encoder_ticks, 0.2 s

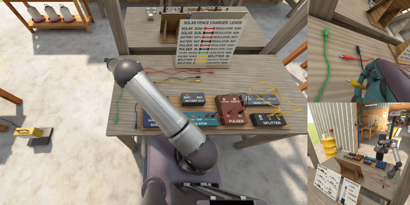R joints -46 70 -14 57 -30 48 96, 636 331 894, 0 0 -100, 82 -57 0, 0, tips 19 36 105, 19 57 108, 6 43 64, -10 41 57, -21 41 51. Torso joints 777. Base. Head 0 62. Camera 7 156 1643, 47 0 -88, 0 -100 0
1527,2850,1883,2701,1701,2589,3144,0,19,36,105,19,57,108,6,43,64,-10,41,57,-21,41,51,777,0,0,2048,2047,2753

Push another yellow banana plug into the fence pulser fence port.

1527,2850,1884,2700,1702,2590,3144,0,21,57,92,23,35,91,6,44,63,-11,42,56,-21,41,51,777,0,0,2048,2048,2753
